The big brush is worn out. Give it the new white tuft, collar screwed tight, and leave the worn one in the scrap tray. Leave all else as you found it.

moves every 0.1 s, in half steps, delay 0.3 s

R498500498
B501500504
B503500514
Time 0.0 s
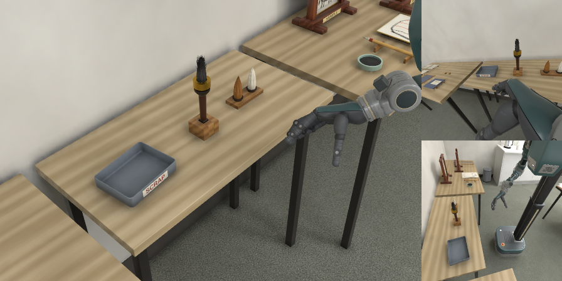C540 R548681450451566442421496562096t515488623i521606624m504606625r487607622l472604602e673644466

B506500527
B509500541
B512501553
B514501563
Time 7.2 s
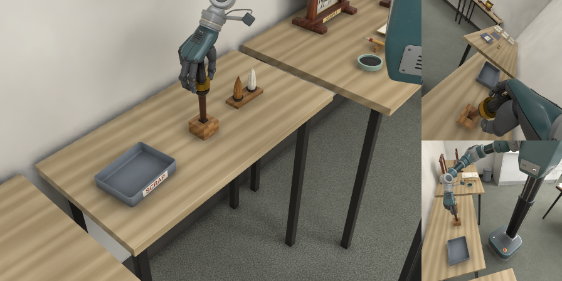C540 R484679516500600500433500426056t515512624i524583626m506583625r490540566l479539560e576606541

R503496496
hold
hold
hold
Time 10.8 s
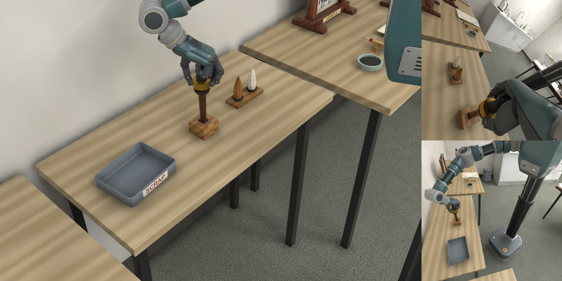C540 R485678517500600500600500503039t514519624i524572625m506573625r490543556l478542551e533598520

R501496496502502500500t502524494i499488497m499488496
R501494496502504500500t500507499i500497499m500496499
R501494496502508500500t500499500i500501500m500501500
R500494498500514502500t500499500i500501500
R502496498500524502500t500499500i499502500m500502500e498498500
R504498499500536500500t500499500i500502500m500502500
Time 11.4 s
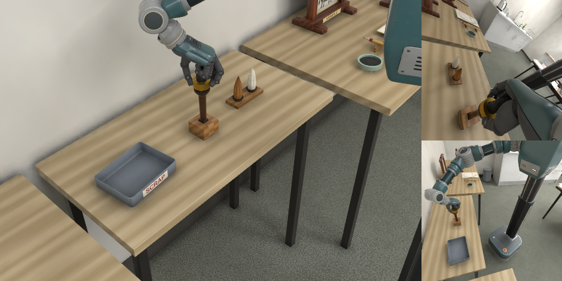C540 R485678516500600500600500502040t514518624i525573625m506573625r490543556l478542551e533598520

R502498498500552500500t500494500i500506500m500506500r500499502l500499501
R502500498500568500500t501494500i500507500m500507500r500498504l500498503
R502500498502586500500t501496500m500504500r500497505l501498506
R503498496502600500500t501499500r500499506l500500504e537510531
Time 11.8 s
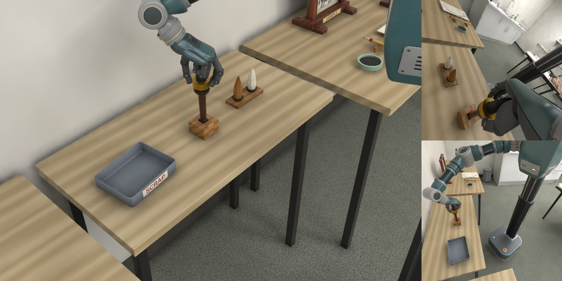C540 R484678517500600500599500485044t514516624i524575625m506576625r490543556l478542551e533598521

R503498496500604500500t500501500l500500503
R503498496500604500500r500500504l500500502
R503498496500606500500r500500502e582504553
R503496496500606502500r500500502
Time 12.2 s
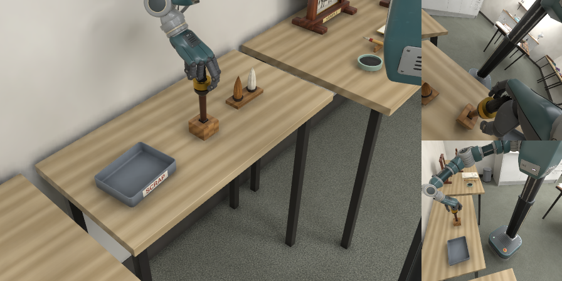C540 R484678516500600501573501431056t515511624i524582625m506582625r490540562l478540556e539601525

R503498494500606502500l501499501
R501498494502604502500e590488542
R501498496502602500500
R501498496502598500500
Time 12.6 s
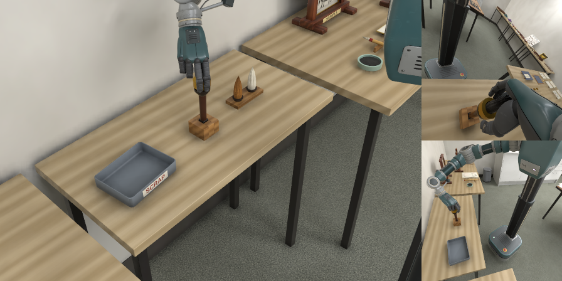C540 R485678517501600501504500400055t515512624i524582625m506582625r490541565l478540558e556601536

R501500494500586502500
R501500494500574502500
R501498494500564502500e518474511
R501498494500558500500
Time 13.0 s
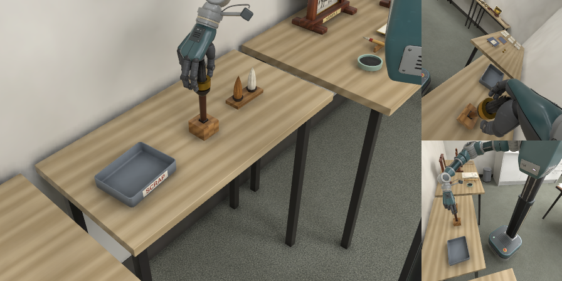C540 R484678517502600501435502424055t515512624i524582625m506582625r490541566l479539559e572598543

R501498494500554500500
R501498494500554500500
R502498498502558500500
R502500498502562500500
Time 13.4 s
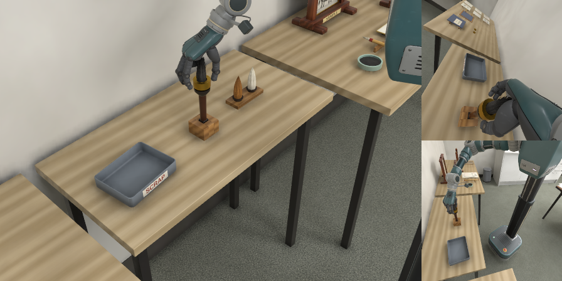C540 R484678516501600500407501464055t515512624i524582625m506582625r490541566l479539559e577593546

R498498498502574500500
R498498498502584500500
R498498500502594500500
R498500500502602500500e453548469
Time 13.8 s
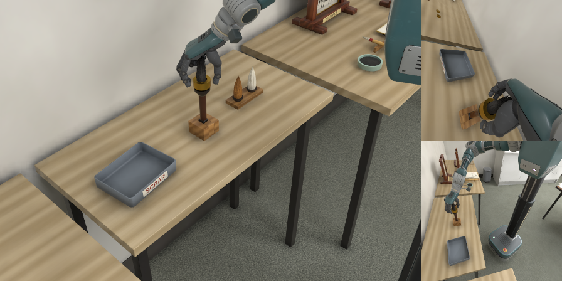C540 R485678516501600499400501505055t515512624i524582625m506582625r490541566l479539559e580598545

R498500498502606500500
R500498498502606500500
R502500498500606498500
R502500498500606498500e429540443
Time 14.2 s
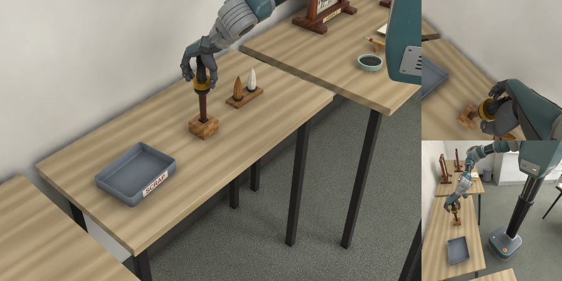C540 R484678516500600499425501566055t515512624i524582625m506582625r490541566l479539559e574608540

R502500498500606498500
R500498498500606498500
R503502494500592498500e438504457
R503500494500574498500e442466486
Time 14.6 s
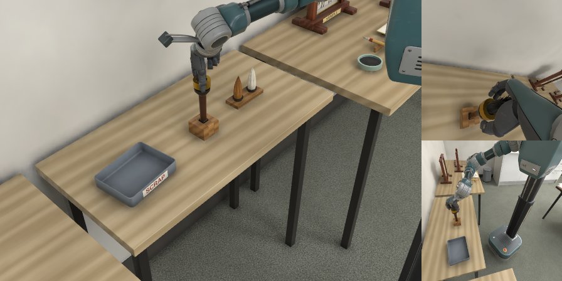C540 R484678517499600499492501600055t515512624i524582625m506582625r490541566l479539559e561618529

R502496500502552498500e455460500
R502498500500534498500e472474499
R503498496500516500500
hold
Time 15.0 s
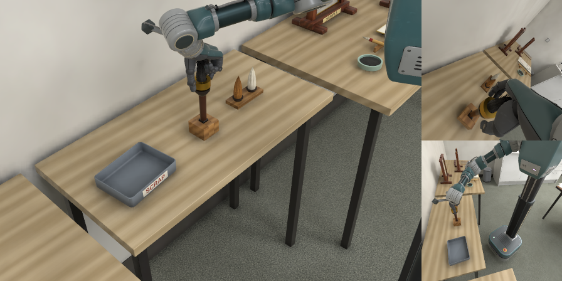C540 R484678516499600500556501583055t515512624i524582625m506582625r490541566l479539559e548619521

R500498498500500500500
hold
hold
R501498496500498500500t500502500i500498500m500498500
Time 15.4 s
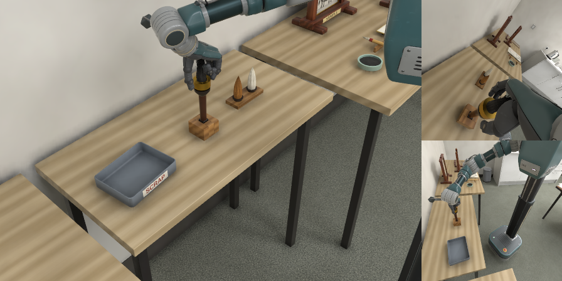C540 R484678516499600500568500573055t515512624i524582625m506582625r490541566l479539559e545616521

R503498496500496500500t500508500i500492500m500492500
R503498496500492500500t500512500i500488500m500488500
R502500498500490500500t500505499i499498500m500498499
R502500498500486500500t501516497i499495499m500493498r500500498l500500499
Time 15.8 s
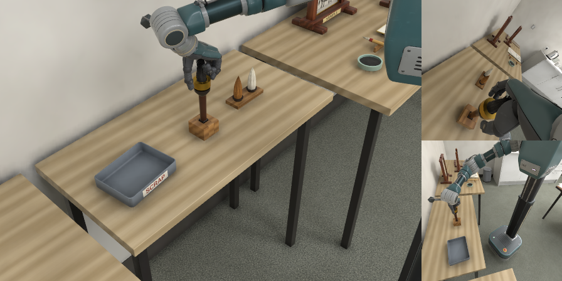C540 R484678517500600500568500573054t515512624i524582625m506581625r490541566l479539559e545616521

R500498498500478500500t503532491i498487497m499486495r500500497l500500497
R501498496500462500500t503538486i498481495m499480493r500500497
R501498496500448500500i498481495r500500497l501501497
R502498498500426500500t503539485i498477494m500477492r500500497e532474540
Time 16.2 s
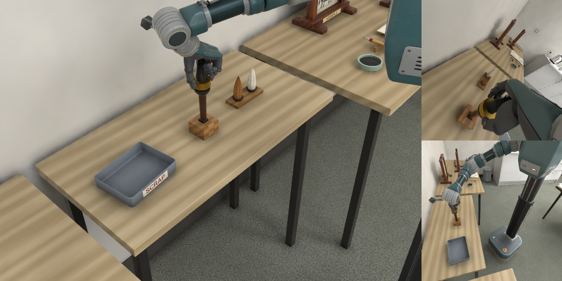C540 R484678517500600500562500578041t515520624i524575625m506576625r490541566l479539559e546615522

R502496498498408502500t502538485r500500497l501501498
R502498498498400502500t502536487i498479495m500479493r500500497l500500498
R501498496500398500500t501534488i498482496m500481494l500500498e558460551
R501498496500398500500t501531490i499485496m500484495r500501497l500500498
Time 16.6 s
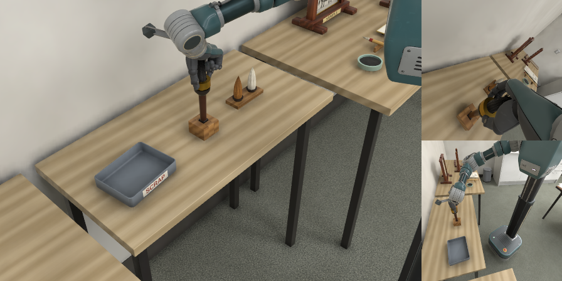C540 R484678516500600500529500596037t516522624i523574625m505575625r490540561l479540555e550612527

R501498496498398500500t500527492i499486497m500485496l500501498
R501498496498396500500t500525493i499487497m500486496e564454540
R501498496500398502500t500523494i498488498m500487496r499501499
R501498496498404502500t500522494i498489498l500501499
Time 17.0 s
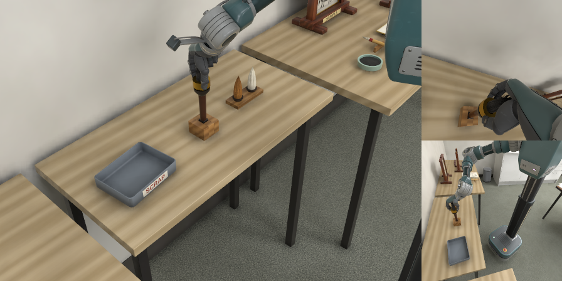C540 R484678516500600500456500590038t516521624i524573625m506574625r490541558l479540553e562604538

R501498496498410502500r499501499
R501498496498420502500t500524493r500501499e512456514
R501498496498432500500t500528492i499487497m500486496
R500498498498440500500t501530491i499485496m500484495
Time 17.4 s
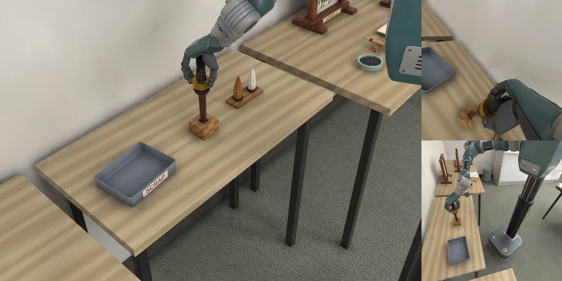C540 R484678516501600500407501537038t515520624i524573625m506574625r490542557l478541551e574596545

R501498496500446500500t501531490
R502498498500454500500
R500498498500458500500i498486497
R500498498500458500500t502531491e496512497
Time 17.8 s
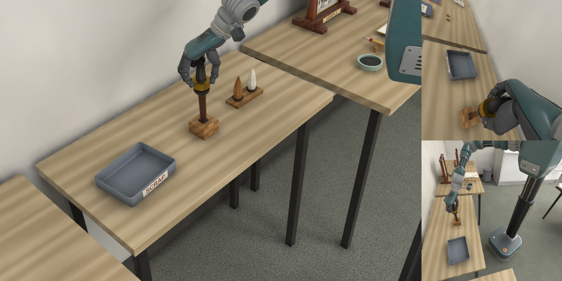C540 R484678516501600500401501485038t515520624i524573625m506574625r490543556l478542550e574587547

R501498494500452500500e509542495
R505498495500446500500t502529491i498486497m499485495
R505498497500432500500t502528492i498487497m499485496
R501498496500416502500t502527492m500486496
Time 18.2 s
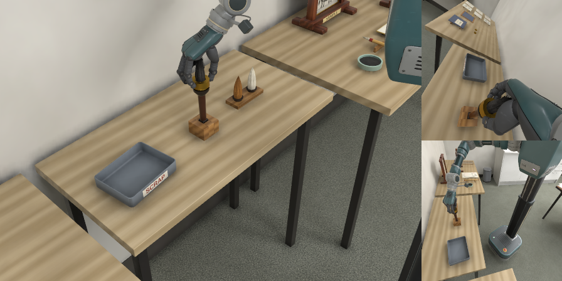C540 R484677516501600500411501454038t514520624i524573625m506574625r490543556l478542550e571584546

R501498496498404502500i499488497
R501498496500398500500t501527493
R501498496500396500500
R500498498500396500500e403508449
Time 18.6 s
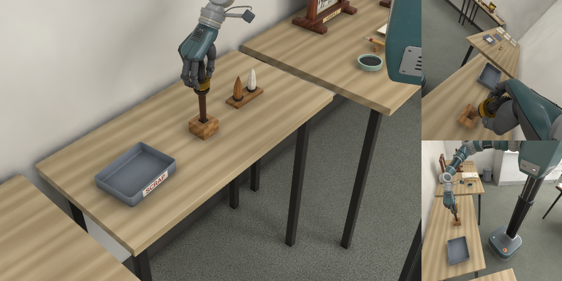C540 R485677516500600500443501418038t515520624i524573625m506574625r490543556l478542550e568592544

R502498498500396500500
R502498498502396500500
R502500498502396500500
R502500498502398500500t502528492e428488445
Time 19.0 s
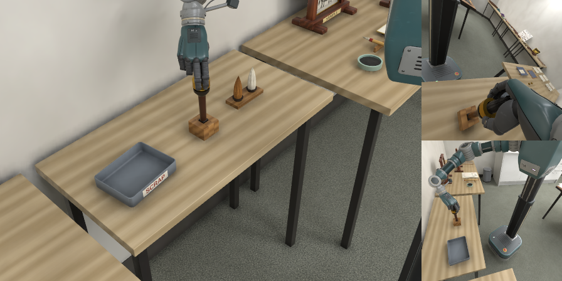C540 R485677516500600499513499401038t515520624i524573625m507574625r490543556l478542550e552597536

R500498500502410498500
R500498500502428498500
R502500500502450500500t502530491i498486497m499485495
R502500500504466501500
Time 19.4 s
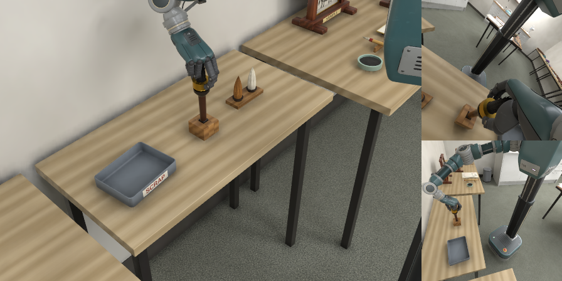C540 R485677516499600499577500436038t515520624i524572625m507574625r490543556l478542550e537596525

R502498500504482501500
hold
hold
Rt501524494i498489498m500487497
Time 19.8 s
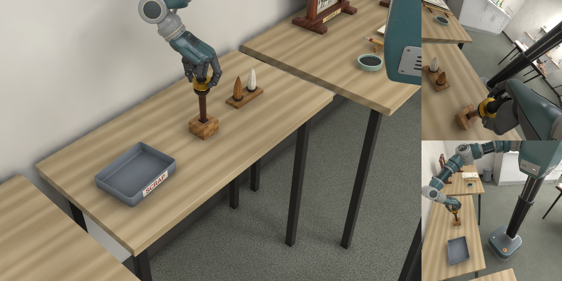C540 R485677516500600499596500471038t515520624i524573625m506574625r490543556l478542550e532595521

R502500498500504500500t500509498i499496499m500495499
R502500498500508500500t500499500i500501500m500501500
R503498496500514500500t500499500m500501500
R503498496502524500500t500499500i500502500m500502500
R502500498502536500500t500499500i500502500m500502500
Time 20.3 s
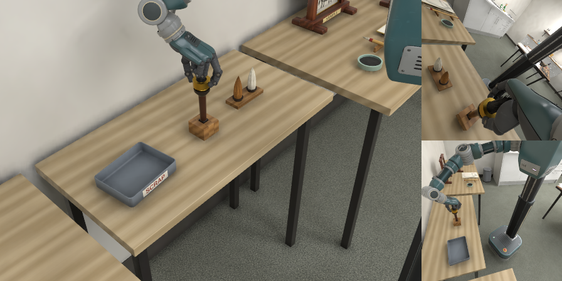C540 R484677517500600500596500473039t515520624i524573625m506574626r490543556l478542550e532595521

R502500498500554502500t501495500i500505500m500505500r500500501l500500501e514504515
R502498498500570502500t501492500i500508500m500506500r500500503l500498504
R503496496500586500500t500495500i500505500m500504500r500499504l501497504
R503498496500600500500m500501500r500498506l500499503e559506547
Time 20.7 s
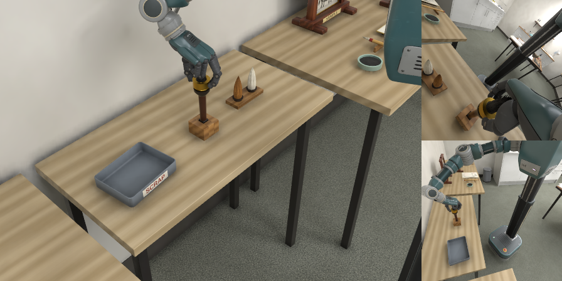C540 R484677516500600500590500457044t515517624i524576625m506577626r490543556l478542550e533596522

R503498496502606500500r500499504l500500502
R503498496502608500500t500501500r500501503l500500502
R503498494500608502500r500500502e588490554
R503498496500606502500r500500502l500500502
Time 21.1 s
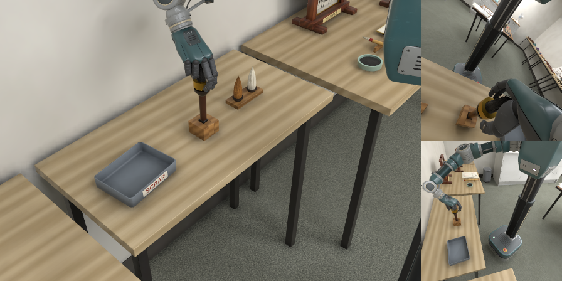C540 R484677516500600500549500413056t515511624i524582625m506582626r490541560l478540555e543596530

R501498496500606502500
R501498496500602500500r500500502l501500502
R501498496502590500500r500499501e543464522
R499498494502576502500r500499501
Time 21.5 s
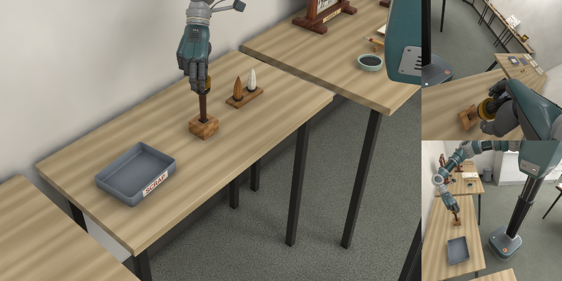C540 R485677516501600501473501404055t515512624i524582625m506582626r490541564l478540557e561594541

R499498494500558502500l500499501e505458509
R503498494500544500500
R501498496500536500500l500500501
R503500494500536500500e494478501
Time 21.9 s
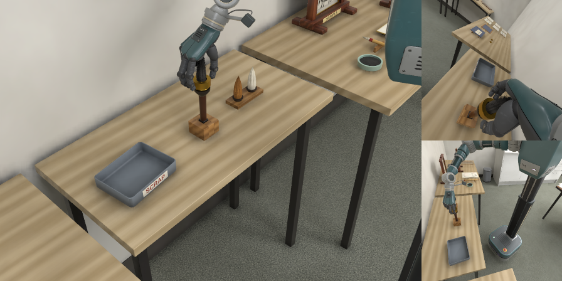C540 R484677516501600501419501441055t515512624i524582625m506582626r490540566l479540559e571587546

R503500494500538500500
R501498494500538500500
R502500498500546500500
R500498500500556500500
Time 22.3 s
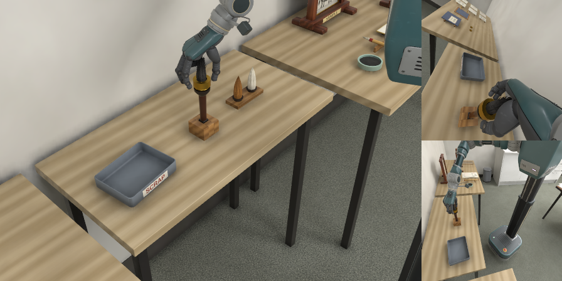C540 R484677516501600500406501467055t515512624i524582625m506582626r490540566l479539560e570581547

R500498500502570500500
R498498498502582500500e486538487
R498498498502592500500
R498498500502602500500
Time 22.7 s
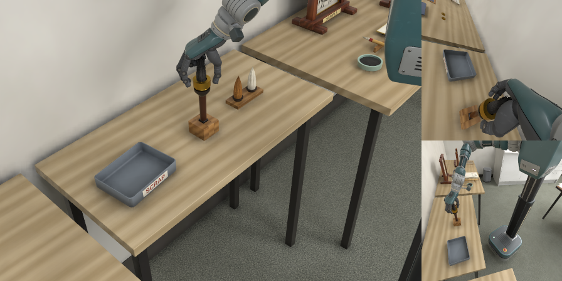C540 R485677516501600499400501500055t515512624i524582625m506582626r490540566l479539560e574588547

R500500498502606500500e439544467
R500500498502608498500
R502500498500608498500e429538455
R502500498500608498500
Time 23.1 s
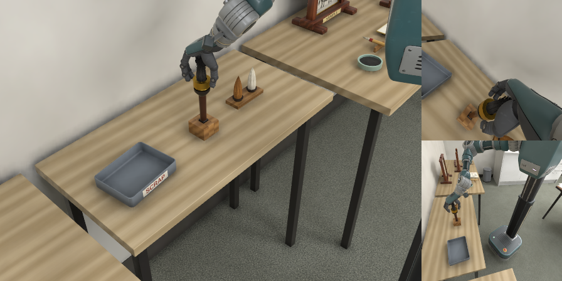C540 R484677516500600499421501561055t515512624i524582625m506582626r490540566l479539560e569596543

R502500498502608498500
R503500496500606498500e440534447
R503500496500596498500
R503498496500580498500
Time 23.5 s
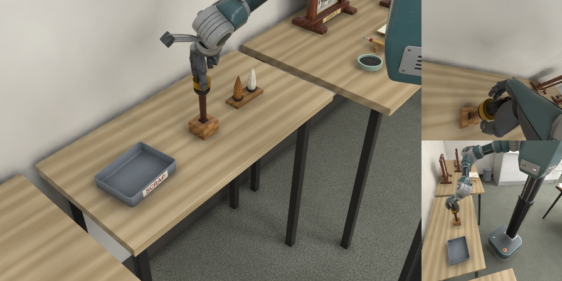C540 R484677517499600499488501599055t515512624i524582625m506582626r490540566l479539560e555605534

R503500496500556498500
R502498498500536500500
R502500498500518500500
hold
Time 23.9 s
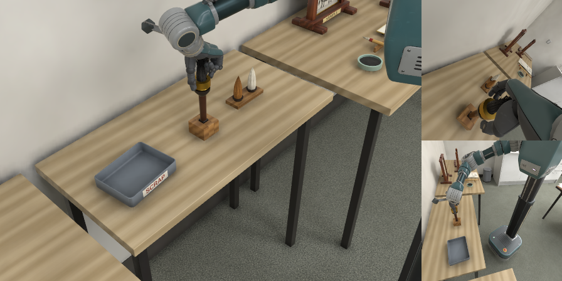C540 R484677517499600500555500584055t515512624i524582625m506582626r490540566l479539560e546611524

hold
R501498496t500501500i500499500m500499500
R501496496500496500500t500507500i500493500m500493500
R501496496500494500500t500512500i500488500m500488500
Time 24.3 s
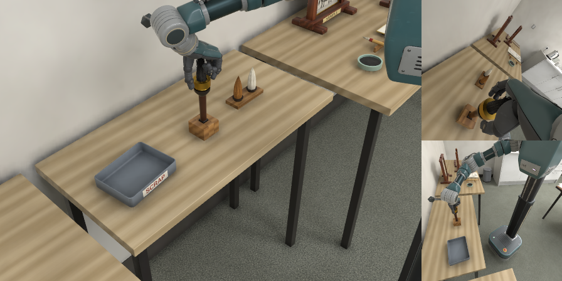C540 R484677517500600500568500573055t515512624i524582625m506582626r490540566l479539560e544613522

R500498498502490500500t500504500i499498500m500498499
R500498498502484500500t501517497i499493499m500493497r500500498l500500498
R501500496500476500500t503532491i498486497m500486495r500500497l501500497
R503498496500464500500t504539485i498480495m500480493r500500497e511486518
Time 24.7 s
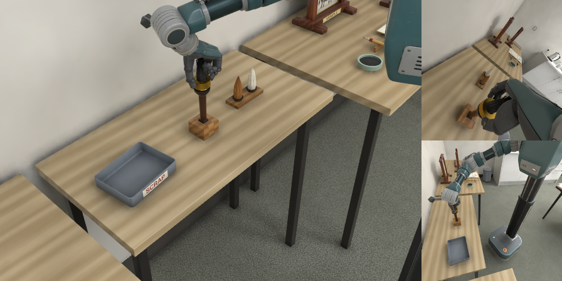C540 R484677516500600500566500575042t515518625i524574625m506575626r490540566l479539560e544612522

R502498498500448500500t503538486r500500497l501501497
R500498498500426500500t503539484i498478494m499477492r500500497
R500498498500408500500t502532489i498482496m499481494r500500497l500500498e541468546
R503498496500400500500t501525493i498486497m500484496r500500497l500500498
